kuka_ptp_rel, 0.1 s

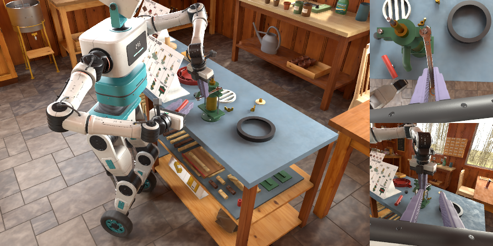R joints 66 81 -77 99 -10 62 -97, 443 -219 338, 16 98 -14, 99 -16 0, 40. L joints 107 12 -107 95 -83 89 140, 448 69 221, 11 25 -96, 87 -49 -3, 12. Torso joints 384. Base. Camera 785 -1250 1037, -26 77 -59, 95 31 -1

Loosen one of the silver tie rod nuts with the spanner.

R: PTP_REL {A1 0.01, A2 0.04, A3 0.01, A4 0.07, A5 0.00, A6 -0.03, A7 0.01}
L: PTP_REL {A1 -0.35, A2 -1.11, A3 -0.10, A4 -2.86, A5 0.85, A6 0.72, A7 2.01}
L: GRIP(0.0)
